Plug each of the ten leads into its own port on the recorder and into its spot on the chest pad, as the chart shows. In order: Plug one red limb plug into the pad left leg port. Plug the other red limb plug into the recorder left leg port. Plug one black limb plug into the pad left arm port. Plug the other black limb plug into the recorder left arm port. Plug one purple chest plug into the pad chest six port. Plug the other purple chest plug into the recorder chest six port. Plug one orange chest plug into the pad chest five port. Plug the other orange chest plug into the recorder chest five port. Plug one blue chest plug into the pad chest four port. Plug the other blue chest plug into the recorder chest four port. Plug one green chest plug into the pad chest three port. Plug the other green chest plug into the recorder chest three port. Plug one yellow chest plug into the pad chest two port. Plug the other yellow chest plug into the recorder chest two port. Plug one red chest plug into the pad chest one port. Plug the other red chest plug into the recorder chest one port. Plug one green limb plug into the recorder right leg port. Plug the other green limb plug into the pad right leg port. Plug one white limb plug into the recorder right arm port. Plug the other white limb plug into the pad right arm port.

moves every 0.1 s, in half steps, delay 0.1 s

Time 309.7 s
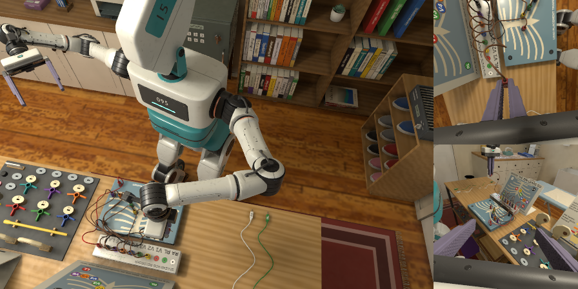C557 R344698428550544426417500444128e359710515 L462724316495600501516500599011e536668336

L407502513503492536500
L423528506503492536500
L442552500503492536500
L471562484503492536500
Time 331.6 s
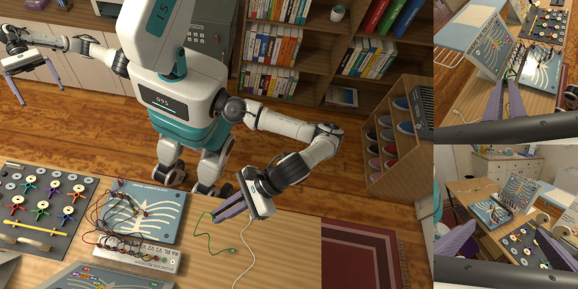C557 R344698428550544426417500444128e359711515 L501692315434572481472500596011e590682374

L424570520500524502500
L424572518500524502500
L426574519500522502500
L433576517500516502500
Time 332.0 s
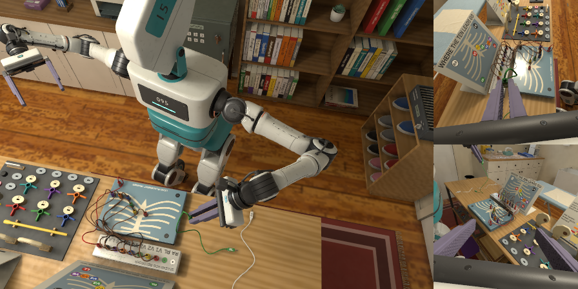C557 R344698428550544426417500444128e359711515 L484708319430571493491500600011e585691365

L437582515500510502500
L443586510
L450586502500502500500
L459582487
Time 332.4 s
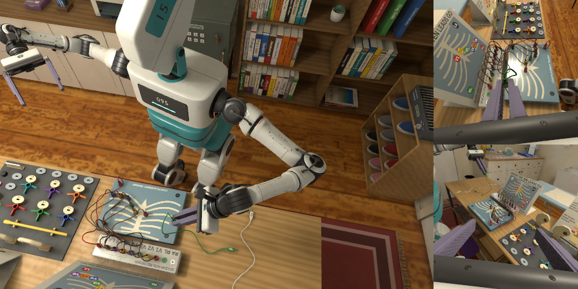C557 R344698428550544426417500444128e359711515 L469726322429571500500500600011e579701359

L468578468
L476572448
L483566435
L487560437
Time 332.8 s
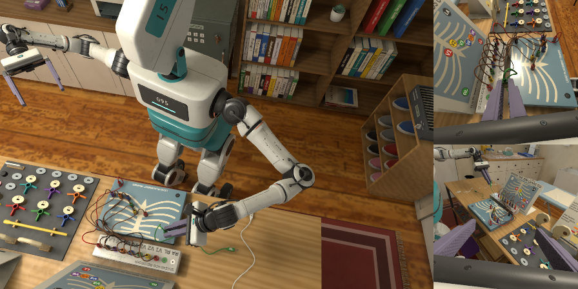C557 R344698428550544426417500444128e359711515 L462744316429571501500500600011e572712354

L490556445
L493548459
L496538472
L499526484
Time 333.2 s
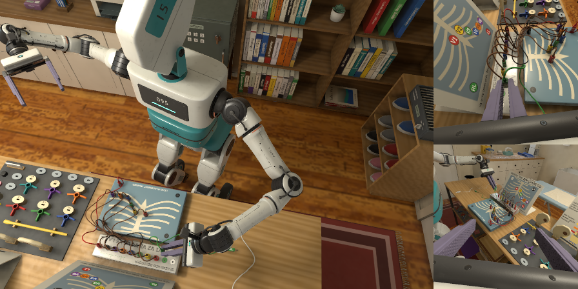C557 R344698428550544426417500444128e359711515 L459756304429571501500499600011e564719351

L501516492
L500508496
hold
hold
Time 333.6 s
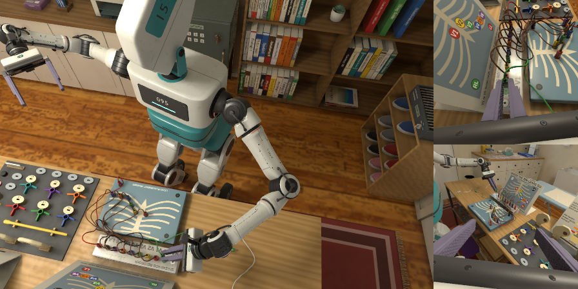C557 R344698428550544426417500444128e359711515 L459760301429571500500500600011e563720351

hold
L502504500
L502508498500500502500
L502514496
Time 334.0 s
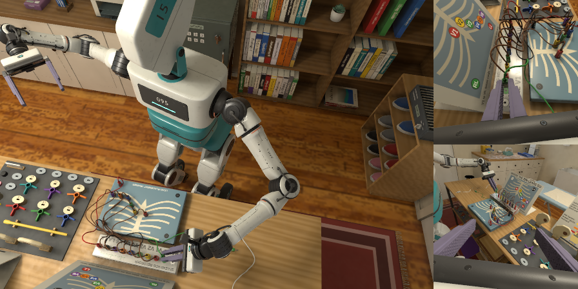C557 R344698428550544426417500444128e359711515 L459761301429571500500500600011e563721351

L502516494500500502500
L500516496
L498514498
L496514500
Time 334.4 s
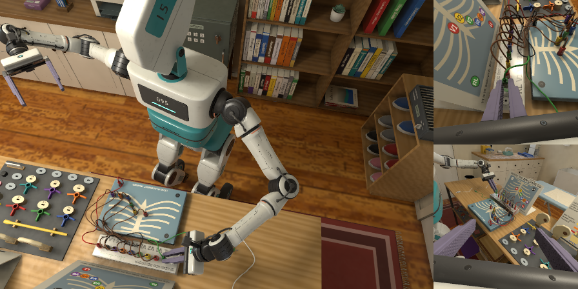C557 R344698428550544426417500444128e359711515 L459764300428570500500500600011e563722352

L496514500
L498516500
L500518500
L500522500
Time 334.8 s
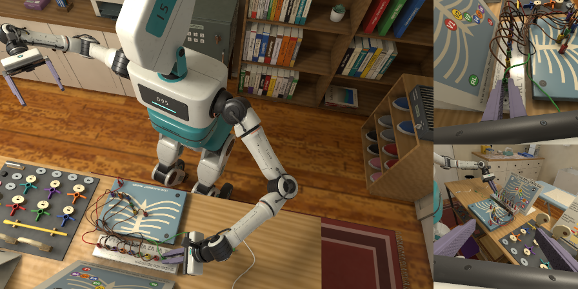C557 R344698428550544426417500444128e359711515 L459767300428569500500500600011e562723352

L500524500
L500524500
L500526500
L500522500
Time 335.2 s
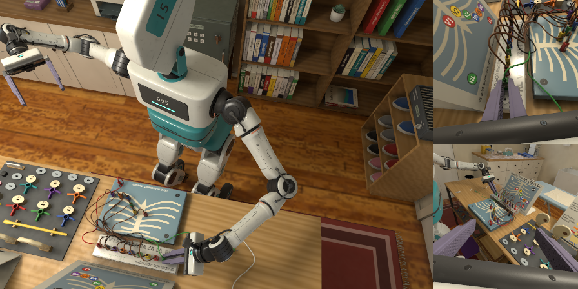C557 R344698428550544426417500444128e359711515 L459769300428569500500500600011e562724353

hold
hold
L500506500
L500496500
L500494500
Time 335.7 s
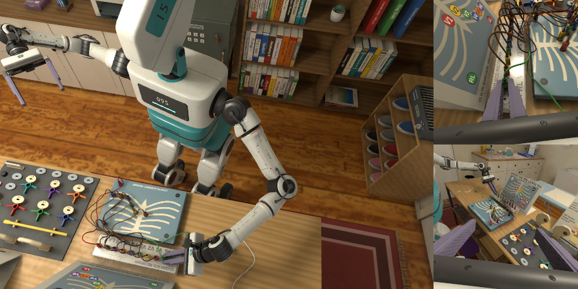C557 R344698428550544426417500444128e359711515 L459769300428569500500500600011e562724353

hold
hold
L500496500
L500500500498500502510
L500500500498500502509
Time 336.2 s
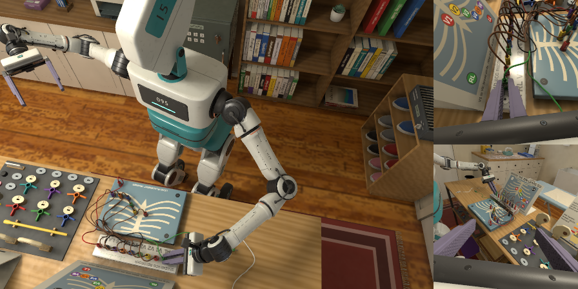C557 R344698428550544426417500444128e359711515 L459769300429570500500500600011e562724352

hold
hold
hold
hold
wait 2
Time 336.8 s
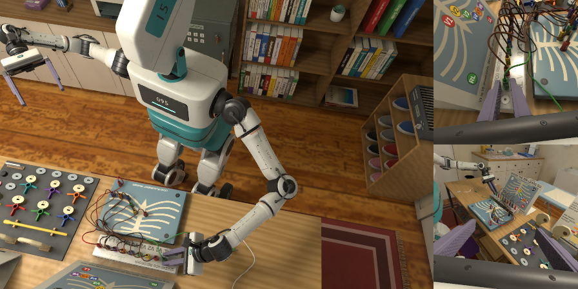C557 R344698428550544426417500444128e359711515 L459769300428569499500501600020e562724353

L506498500
L510492501
L518482501502500500500
L526474500502500498500
L532468500
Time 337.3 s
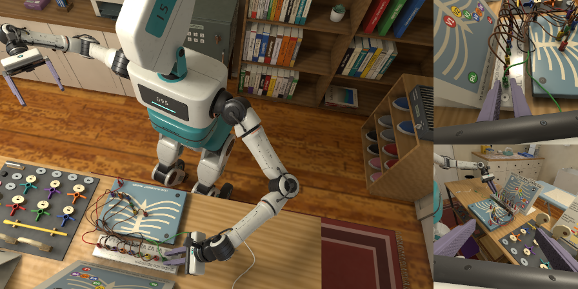C557 R344698428550544426417500444128e359711515 L461767301428569500500500600020e564722353

L534460501
L532448500502500500500
L528436500
L524422500
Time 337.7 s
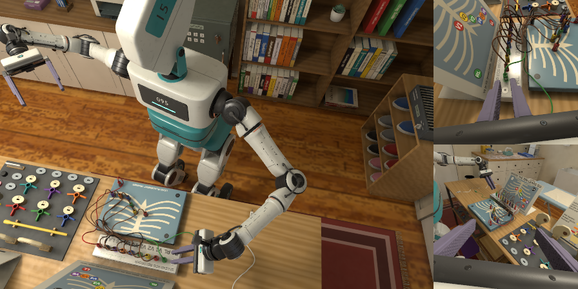C557 R344698428550544426417500444128e359711515 L468758301429570500500499600020e569717354

L520414501500500498500
L522428504501502492500
L528450504501502484500
L533480509500502476500
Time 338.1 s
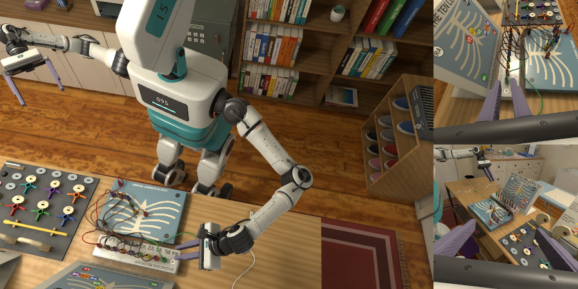C557 R344698428550544426417500444128e359711515 L474741301430572500500499600020e571710353

L539504511500502470500
L543518513500502468500
L545522513501502466500
L547524514499502464500
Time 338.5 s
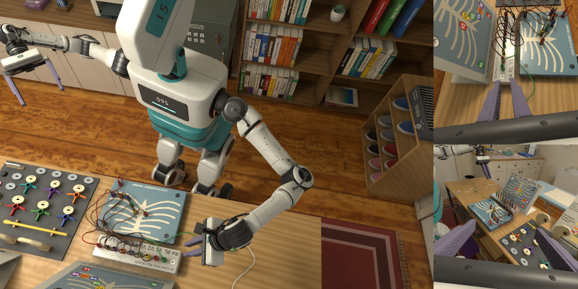C557 R344698428550544426417500444128e359711515 L482740303447585501501499600020e570706351

L547522514499504462500
L545524511499504462500
L545524511499502464500
L545524511499502464500
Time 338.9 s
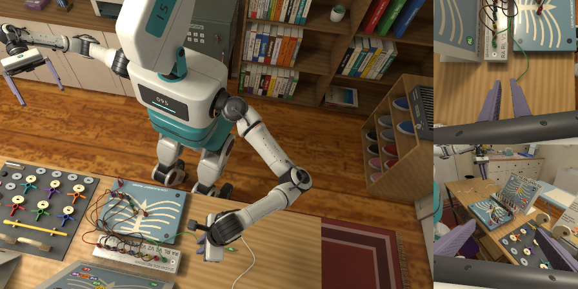C557 R344698428550544426417500444128e359711515 L492745306472596501503500600020e567705348

L545526511499502464500
L543526511499502464500e483494487
L543526511499502462500e485490487
L541526511499502464500e485486487
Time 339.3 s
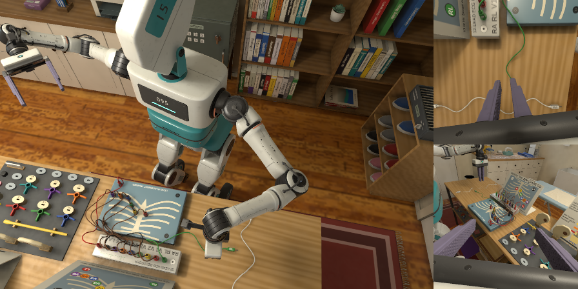C557 R344698428550544426417500444128e359711515 L502751308499600500504500600020e564704346

L541526511499502464500e483488487
L543524509499502464500e485492489
L541524509499502464500e483496489
L537526509499502464500e477488484
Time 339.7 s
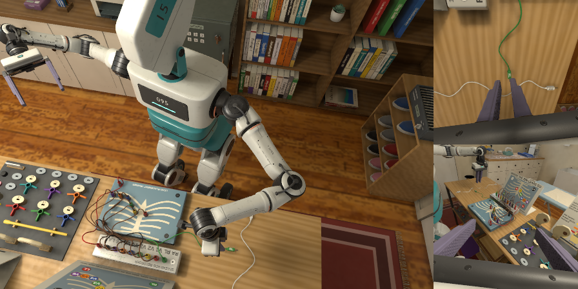C557 R344698428550544426417500444128e359711515 L512756311527596499505500600020e561702343

L531528508497502464500e469478480
L524528504497502464500e462478477
L518530501497502466500e454486476
L512530501498502470500e451492478
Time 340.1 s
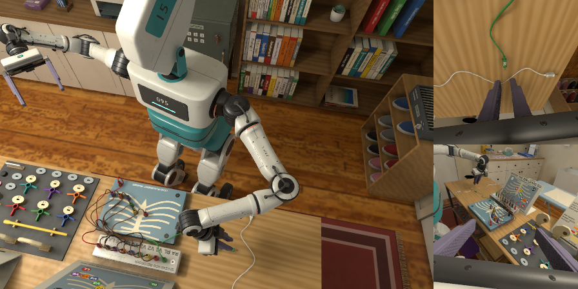C557 R344698428550544426417500444128e359711515 L519762312552585496507500600020e554698339

L508526501498502474500e449494480
L504518500497502482500e465496487
L502512500499502488500e475500492
hold
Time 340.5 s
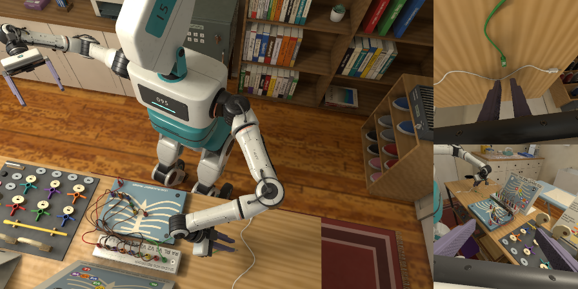C557 R344698428550544426417500444128e359711515 L521768312568573494508500600020e544697335

hold
L500500500
hold
L500502500
L500512500
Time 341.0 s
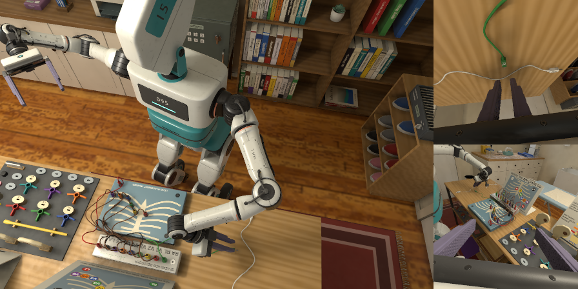C557 R344698428550544426417500444128e359711515 L521769312570571494509500600020e543697335

L500526502500502500500e492498497
L498540502500504502500e492496497
L498546500e488502497
L500544500500502502500e488502497
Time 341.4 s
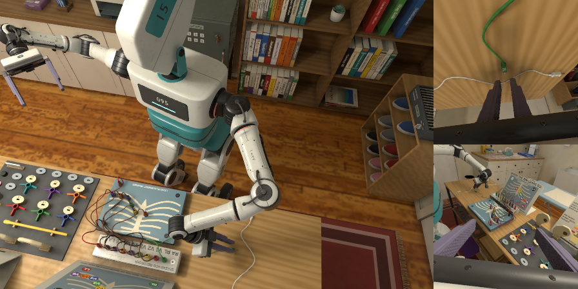C557 R344698428550544426417500444128e359711515 L521774312569572493510500599020e541697334

L500536500e488500497
L500524500
L500516502
hold
